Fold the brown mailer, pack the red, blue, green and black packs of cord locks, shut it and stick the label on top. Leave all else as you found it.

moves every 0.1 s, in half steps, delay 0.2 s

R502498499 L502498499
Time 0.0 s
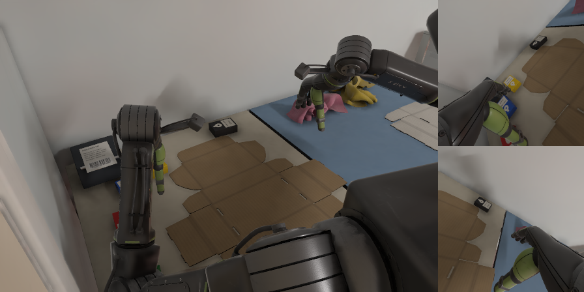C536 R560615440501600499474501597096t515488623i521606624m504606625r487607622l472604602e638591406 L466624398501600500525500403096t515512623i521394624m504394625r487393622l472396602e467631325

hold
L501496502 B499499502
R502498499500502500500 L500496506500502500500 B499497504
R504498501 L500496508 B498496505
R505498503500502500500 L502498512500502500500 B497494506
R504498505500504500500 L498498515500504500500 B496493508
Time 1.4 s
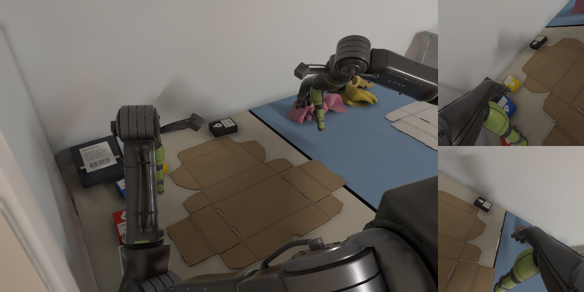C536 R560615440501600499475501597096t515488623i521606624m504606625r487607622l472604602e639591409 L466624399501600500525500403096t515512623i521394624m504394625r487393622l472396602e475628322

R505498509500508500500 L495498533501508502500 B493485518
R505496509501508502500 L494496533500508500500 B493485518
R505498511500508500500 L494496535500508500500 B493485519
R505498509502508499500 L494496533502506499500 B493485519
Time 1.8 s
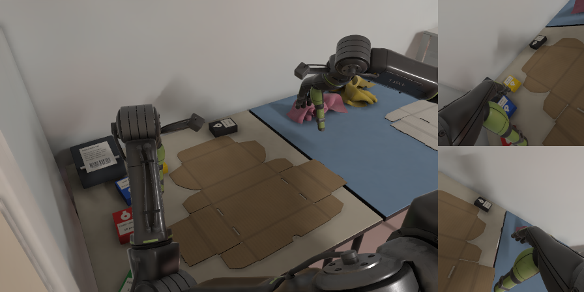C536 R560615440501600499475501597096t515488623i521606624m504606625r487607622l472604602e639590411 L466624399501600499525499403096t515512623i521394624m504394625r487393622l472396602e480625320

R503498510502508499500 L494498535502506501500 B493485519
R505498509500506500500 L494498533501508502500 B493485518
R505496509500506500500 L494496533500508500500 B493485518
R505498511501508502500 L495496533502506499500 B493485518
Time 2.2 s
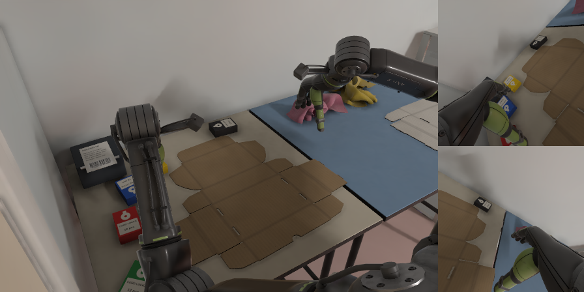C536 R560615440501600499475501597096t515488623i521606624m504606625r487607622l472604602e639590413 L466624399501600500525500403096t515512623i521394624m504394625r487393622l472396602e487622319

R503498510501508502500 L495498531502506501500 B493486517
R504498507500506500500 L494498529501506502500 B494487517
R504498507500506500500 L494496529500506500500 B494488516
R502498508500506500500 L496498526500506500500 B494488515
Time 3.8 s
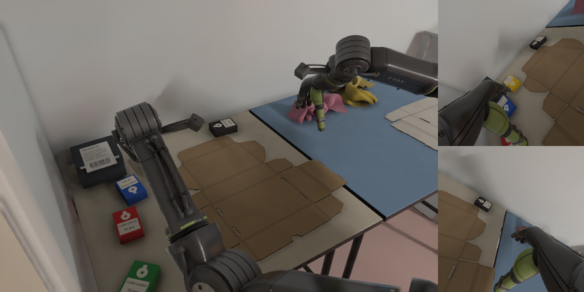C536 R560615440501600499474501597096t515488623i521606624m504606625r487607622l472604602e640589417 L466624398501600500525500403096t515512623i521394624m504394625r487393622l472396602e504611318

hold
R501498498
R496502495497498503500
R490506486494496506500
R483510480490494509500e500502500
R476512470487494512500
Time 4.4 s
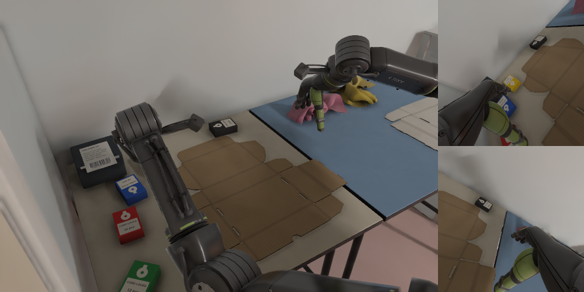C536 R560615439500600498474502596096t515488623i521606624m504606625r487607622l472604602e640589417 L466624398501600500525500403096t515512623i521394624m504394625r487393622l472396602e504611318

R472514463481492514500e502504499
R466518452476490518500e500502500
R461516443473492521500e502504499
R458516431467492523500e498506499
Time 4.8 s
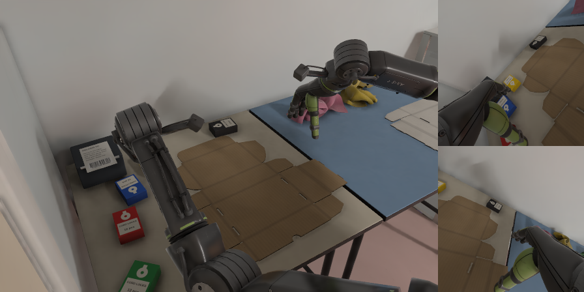C536 R553618432491599486468511594096t515488623i521606624m504606625r487607622l472604602e640590417 L466624398501600500525500403096t515512623i521394624m504394625r487393622l472396602e504611318

R455512422460492527500e499510498
R455508415454494529500e499512498
R455500409448496529500e499512498
R455490403442498528500e499512498
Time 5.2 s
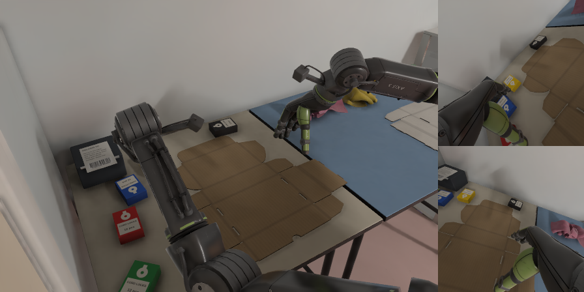C536 R544622418478591464460525588096t515488623i521606624m504606625r487607622l472604602e639591417 L466624398501600500525500403096t515512623i521394624m504394625r487393622l472396602e504611318

R459478400434502531500e499512498
R461466401427506529500e501514498
R466454410422512526500e501516498
R468444422417516521500e499518496
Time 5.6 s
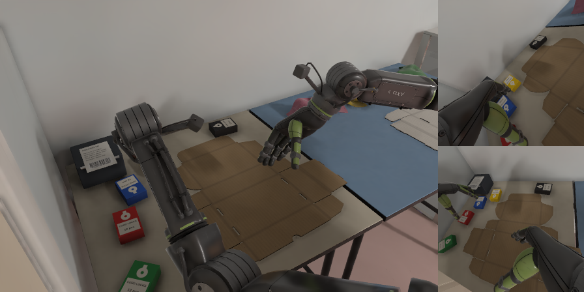C536 R533619396461561431451550572096t515488623i521606624m504606625r487607622l472604602e639593417 L466624398501600500525500403096t515512623i521394624m504394625r487393622l472396602e504611318

R470436438410520519500e501520496
R470432457405524517500e501518496
R473434481400528510500e501518496
R473442506397532505500e501518496
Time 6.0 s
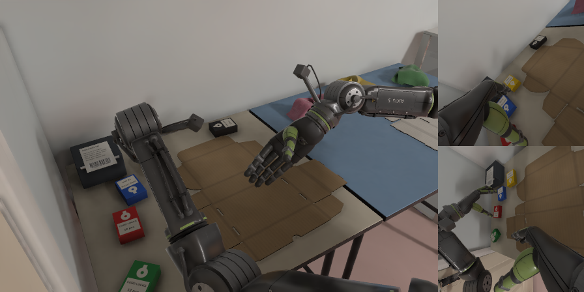C536 R524604378444497417447578533096t515488623i521606624m504606625r487607622l472604602e640597416 L466624398501600500525500403096t515512623i521394624m504394625r487393622l472396602e504611318

R474454531396536501500e501518496
R476476551394540495500e501518496
R479498569392544489500
R485522582390546484500
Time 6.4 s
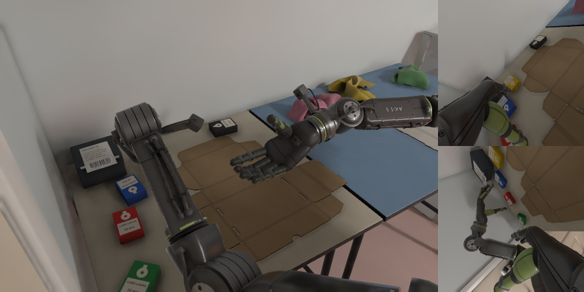C536 R517591381430449451446584489096t515488623i521606624m504606625r487607622l472604602e640599415 L466624398501600500525500403096t515512623i521394624m504394625r487393622l472396602e504611318

R495536585388548482500
R506540582384548483500
R517532568381548488500e498500499
R526520551383544494500e494490502
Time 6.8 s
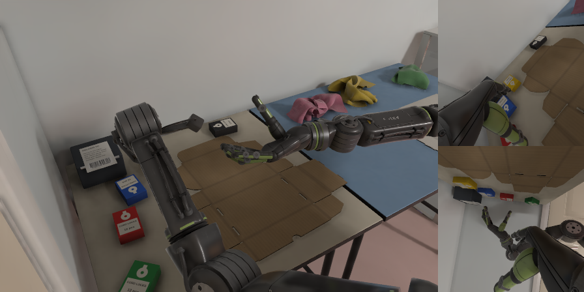C536 R513595400419447525443562446096t515488623i521606624m504606625r487607622l472604602e640603414 L466624398501600500525500403096t515512623i521394624m504394625r487393622l472396602e504611318

R531510532389542501500e494490502
R535506519396540503500e494490502
R535506506401538505500e492484502
R539508496408538507500e495484504
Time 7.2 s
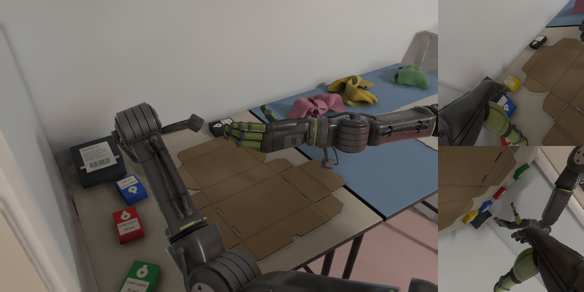C536 R518603414435498576424511436096t515488623i521606624m504606625r487607622l472604602e639602415 L466624398501600500525500403096t515512623i521394624m504394625r487393622l472396602e504611318

R542508487414540507500e494488502
R544510480418540506500e494486502
R543510476424540505500e494486502
R544510474432538502500e494488502
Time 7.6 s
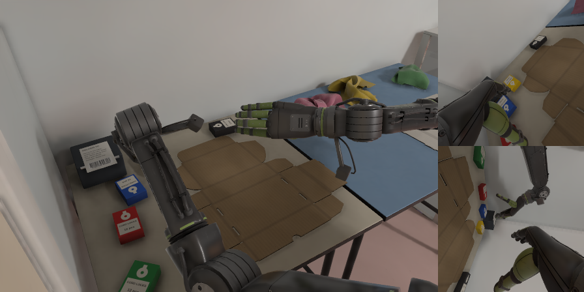C536 R527607413457550575410471467096t515488623i521606624m504606625r487607622l472604602e638599415 L466624398501600500525500403096t515512623i521394624m504394625r487393622l472396602e504611318

R546508471438538502500e497486503
R547508471444538501500e496488501
R546504473449538499500e496490501
R544502474456536499500e494490500
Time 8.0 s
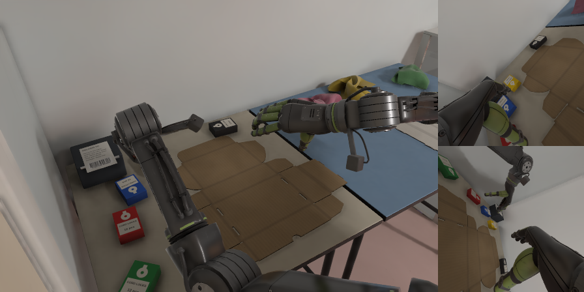C536 R538611406475585546408464517096t515488623i521606624m504606625r487607622l472604602e637596416 L466624398501600500525500403096t515512623i521394624m504394625r487393622l472396602e504611318

R542502474464534499500e494492500
R540500475468532497500e496490501
R538500480472528496500e496488501
R535498483478526496500e496490501
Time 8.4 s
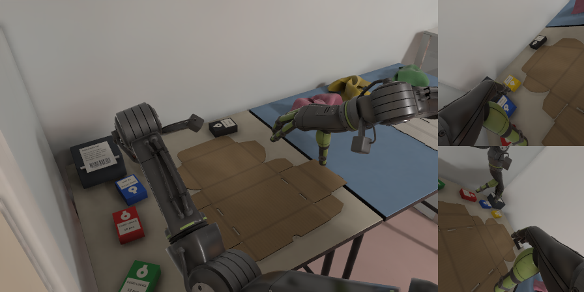C536 R546612400484595525416473547096t515488623i521606624m504606625r487607622l472604602e637595416 L466624398501600500525500403096t515512623i521394624m504394625r487393622l472396602e504611318

R531498486482522497500e498496501
R527496487485520498500e495496497
R524498490489516497500e498500499
R519498492493512498500e501496502
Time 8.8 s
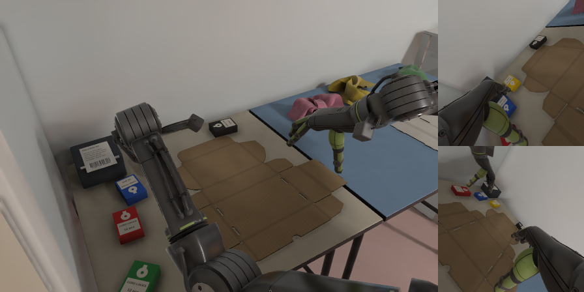C536 R554613395490599509428486568096t515488623i521606624m504606625r487607622l472604602e636593416 L466624398501600500525500403096t515512623i521394624m504394625r487393622l472396602e504611318

R513498494496508499500
R508498498498504499500
hold
R502498499
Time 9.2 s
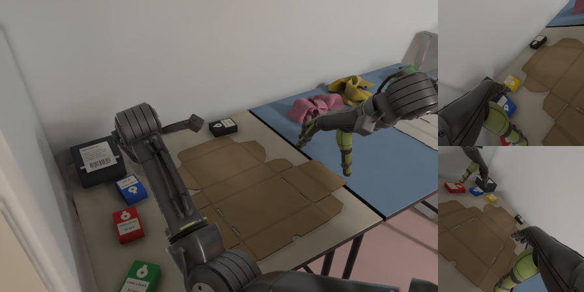C536 R557613394491599505434491574096t515488623i521606624m504606625r487607622l472604602e636592416 L466624398501600500525500403096t515512623i521394624m504394625r487393622l472396602e504611318

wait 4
R506496498
hold
hold
hold
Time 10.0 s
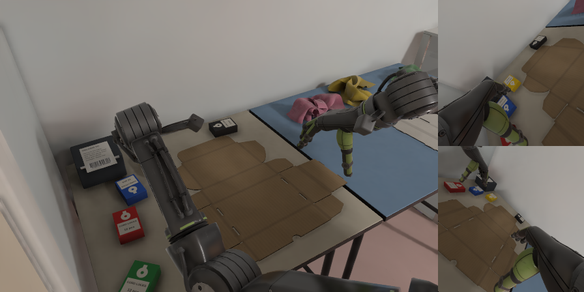C536 R558613394492600505434491574096t515488623i521606624m504606625r487607622l472604602e636592416 L466624398501600500525500403096t515512623i521394624m504394625r487393622l472396602e504611318

Rm500499500
Ri498500500m500485500r500492501l500499501
Ri496500500m500453485r500462496l502480507
Ri495500500m501445465r502438471l505448498
Rm502460454r502448450l507438471
Ri498500500m502484465r503476452l505461452
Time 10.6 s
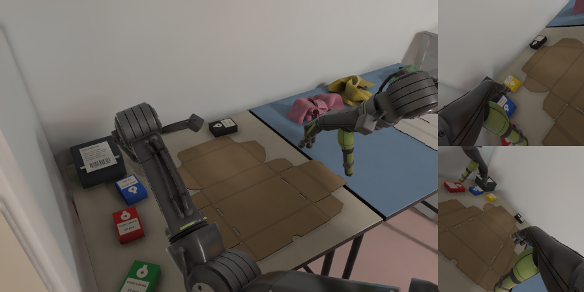C536 R558612394492600505434491574092t515488623i519606624m504584623r487592623l472599605e636592416 L466624398501600500525500403096t515512623i521394624m504394625r487393622l472396602e504611318

Rr501496474l502488463
Rl500501484
Rr500500498
Rr500500499l501500498 Lm500501500
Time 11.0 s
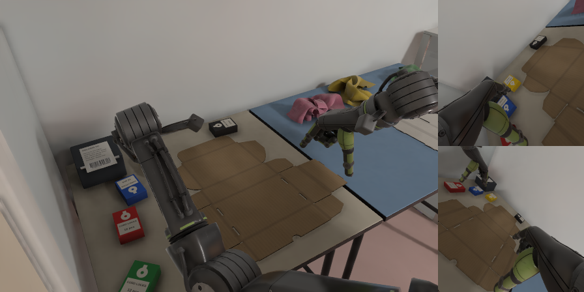C536 R558612394492600505434491574072t515488623i515605624m506544576r490540569l479538565e636592416 L466624398501600500525500403096t515512623i521394624m504394625r487393622l472396602e504611318

Rl500500498 Li498500500m500515500r500508501l500501501
Li496500500m500547485r500538496l502520507
Li495500500m501554465r502562471l505552498
Lm502540454r502552451l507562471
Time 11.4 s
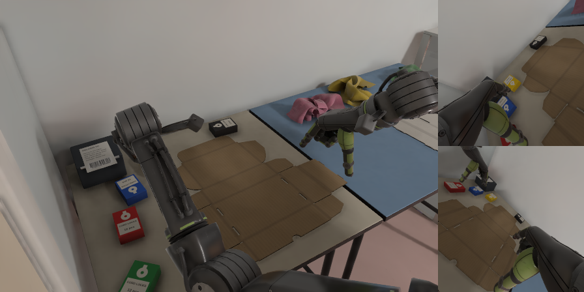C536 R558612394492600505434491574072t515488623i515606624m506544574r490540566l479539560e636592416 L466624398501600500525500403096t515512623i520394624m504405625r487399622l472397603e504611318

Li498500500m502516466r503525452l505539452
Ll502512464
Lm501501494l500499484
hold
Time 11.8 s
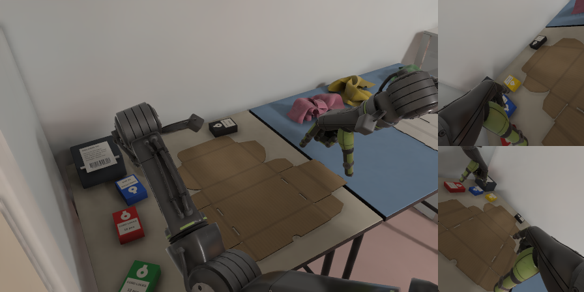C536 R558612394492600505434491574072t515488623i515606624m506544574r490540566l478539560e636592416 L466624398501600500525500403072t515512623i516395624m506456577r490460571l479462569e504611318

R498504494t500503501i500497501e498494501 L508498500500504500500r500499499l500499497
R488516483t500511503i500490503m500500498r500500498l501500499e492488500 L517502501499510498500l500500498
R475536468t500510501i500491501m500499500r500500499l501500500e475496493 L530506503499518496500
R465554454t500510502i500490502m500500499 L544512505498528494500
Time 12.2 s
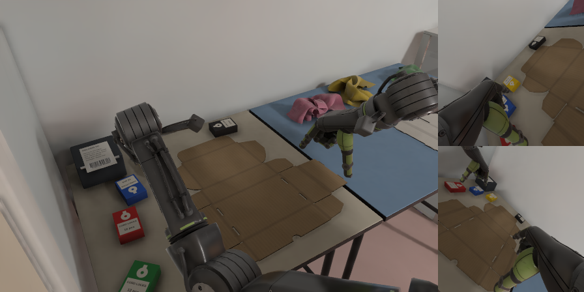C536 R557613393492600504434491574069t515489624i515604624m506544574r490540566l478539559e636592416 L467624398501600500523499403072t515512623i515394624m507456574r490460566l478461560e504611318

R455566443t500500499i500500499m500500501r500500501e444522473 L552516507498536494500
R452572439t500505498i500498499e441512470 L554516506498538492500
R455570441499502502500t500507494i500492492e444518467 L554514506498538492500
R458566444t500510491i500489490e446530462 L557514508498538492500
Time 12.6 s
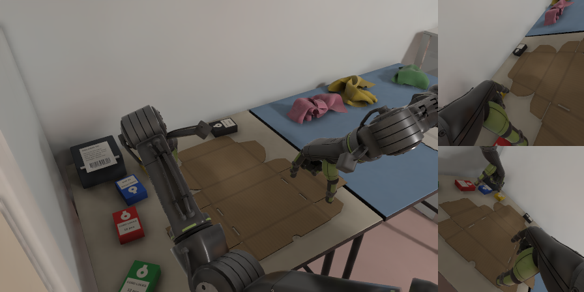C536 R548626383492600504434492574055t515499625i515595626m506544574r490540566l479539559e627593413 L476627399505600498502498400072t515512623i515394624m507456574r490460566l478461560e505612319

R468552456t500511485i500489485 L559514507498536492500t500497501i500503501
R481532472t500511496i500494499m500500499r500500499l500500499 L557516508498536492500t500492502i500507502m500500498r500500498l501500498
R491512486t500500498i500499496m499500500r499500500l500501500 L557516508496538493500t500497501i500502501m499500500r500501500l501500500
R500502494500500500500t500501497i500499499m499500500r499500500l500500501 L557514508498538492500t500502499i500498499m500500501
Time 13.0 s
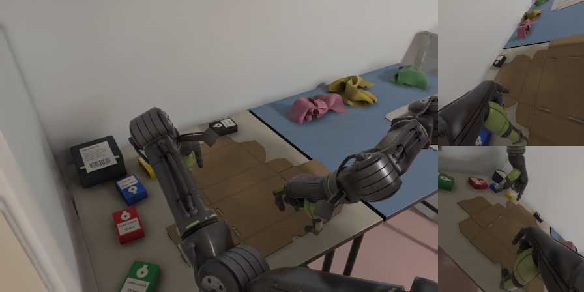C536 R540639372492600504434492575034t516513613i516580613m506544574r490540566l479539559e616598405 L488631401510599494474496404069t515511624i515396624m507456574r490459566l478461559e507613322

R502498499t500508494i501491496m500500498r500500498l500500499 L557514508498538492500t500504499r500500501l500500501
Rt500500496i500500497m501500500r501500500l500499500 L557516508498538492500
Rt500501501i500497498m501500500r501500500l500500499 L557516508498536492500
Rt500495499i499505498m500500501r500500501l500500501 L557516508498536492500
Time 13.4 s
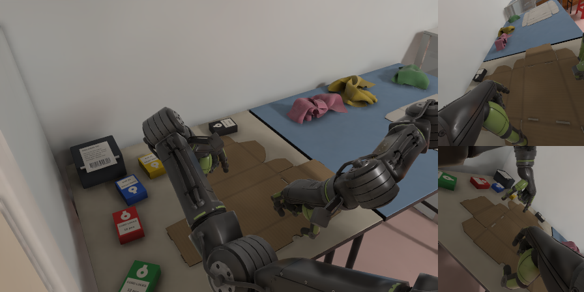C536 R539640371492600504434492575025t515519610i516575612m506544573r490540565l479539559e614599404 L500635402512599488447496415069t515511623i515396624m507456574r490460566l479461559e510613327

Rt500501500i500499500l501500500 L556514506498538494500t500498501i500501501
Rt500497499i500503500l501500501 L557514508498538494500e515482527
Rt500498499i500502500 L548512506498532494500e511480522
Ri500502499 L535508504498522494500e509484516
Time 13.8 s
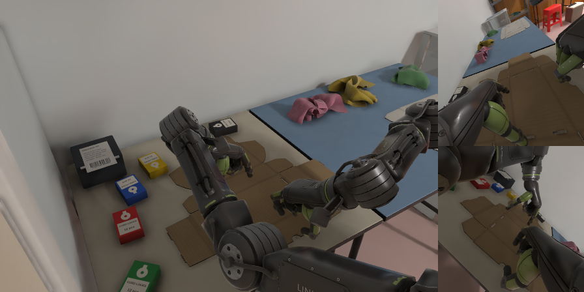C536 R539640371492600504434492575029t516516609i516577610m506544574r490540566l479539559e614599404 L513639404513598482423499436068t515510624i515396624m507456574r490460566l479461560e515610334

L521504502499512496500e505490511
L511500501
hold
L504498499500500500500
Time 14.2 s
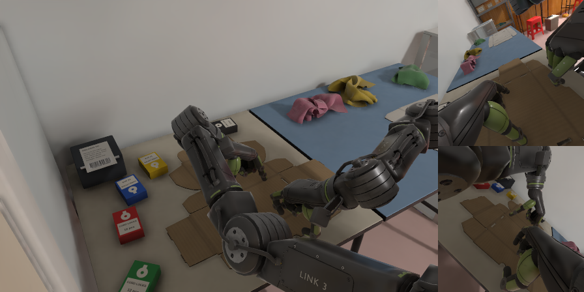C536 R539640371492600504434492575032t516514608i516579609m506544574r490540566l479539560e614600404 L518641404514597480417500445067t515509624i515397625m507456574r490460566l479461560e516608336

hold
L501498498
hold
L501496498
L503496497
hold
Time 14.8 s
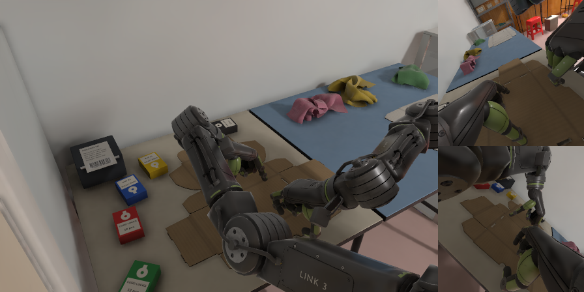C536 R539640371492600504434492575032t516514608i516579609m506544574r490540566l479539560e614599404 L518641404514597480417500445067t515509624i515397625m507456574r490460566l479461560e516608336

hold
hold
L502512499
L502530499e494500495
L504542499e493502492
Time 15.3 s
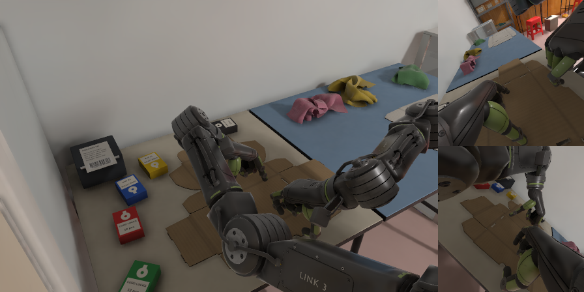C536 R539640371492600504434492575032t516514608i516579609m506544574r490540566l479539560e614600404 L518641404514597480417500445067t515509624i515397625m507456574r490460566l479461560e516609336

L501542498e494504494
L502532499e499504496
L502516499
L505512496
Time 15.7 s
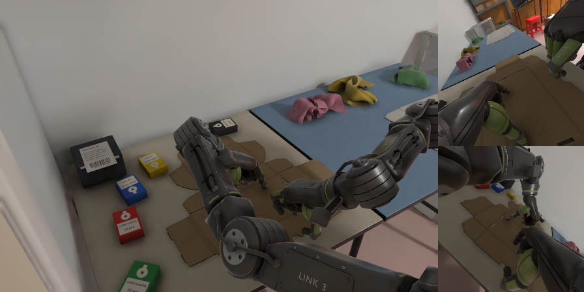C536 R539640371492600504434492575032t516514608i516579609m506544574r490540566l479539560e614599404 L518649404514597480417500445067t515509624i515397625m507456574r490460566l479461560e515610334

L509512495t498499500
L517512495i499500500
L523512493
L520516492t500496501
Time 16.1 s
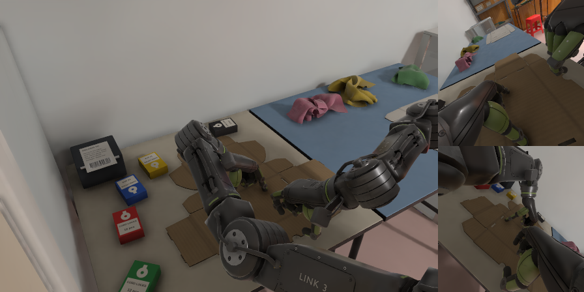C536 R539640371491600504434491575032t516514608i516579609m506544574r490540566l479539560e614600404 L518650404513597480417500445069t515511623i515398625m507456574r490460566l479461560e515610334

L515518493t501495502i501499500
L511522495t503493502
L510526493i502499500
Lt503490503i502499500
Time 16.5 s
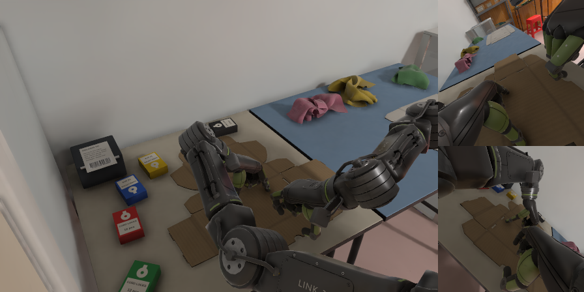C536 R539640371491600504434491575032t516514608i516579609m506544574r490540566l479539560e614600404 L521650403514597481417501444071t512513622i513398625m507456574r490460566l479461560e515612332

Lt503490503i502502501
Lt503487504i502507502m500500497r500500497l500500498
Lt502489504i501505502
R502500499 L508528493t502491503i501503501m500500497r500500497l501500497
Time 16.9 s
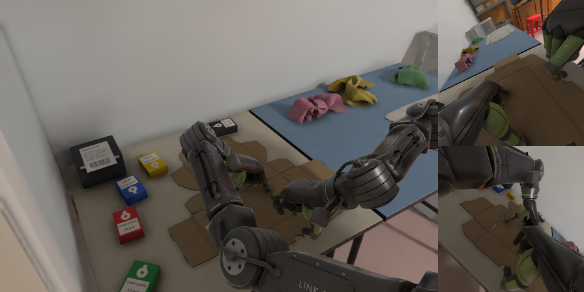C536 R539640371492600504434491575032t516514608i516579609m506544574r490540566l479539560e614600404 L521650403513597482417501444072t513515622i514398625m507456574r490460566l479461559e515613332

R501510502 Lt502490503i501504501m500500497r500499498l500499498
R499524502 L508530491t502486504i502508502m500500497r500499498l500499498
R497538503 Lt502484504i502508502m500500497r500500497l500499498
R495546504500498500500 L506532492t502483505i501508502m500500497r500500497l501499498
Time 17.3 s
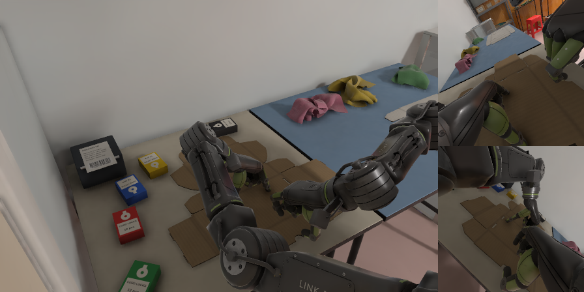C536 R539642371492600504434491575032t516514608i516579609m506544574r490540566l479539560e615600404 L521650404514597482417502444072t513515622i514400625m507456570r490459562l479460556e515613332

R495546504 Lm500500497l501499498
R497538503 Lm500500497r499499497l500499498
R499524502e501506498
R501514502 Lt501485505i501506502m500499498l500500498
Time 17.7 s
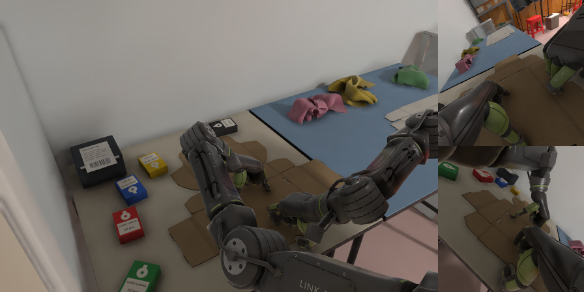C536 R538651371492600504434492574032t516514608i516579609m506544574r490540566l479539560e616605403 L521650404514597482417502444071t513515622i514402626m507456566r490459559l479459554e515613332

Lt501486504i501504501m500499498r500499499l500500498
Lt501488504i501503501m500500499l500500499
Lt502490504i501503501m500500501r500499500l500500501
Lt502492503i501502501m500501503r500500502
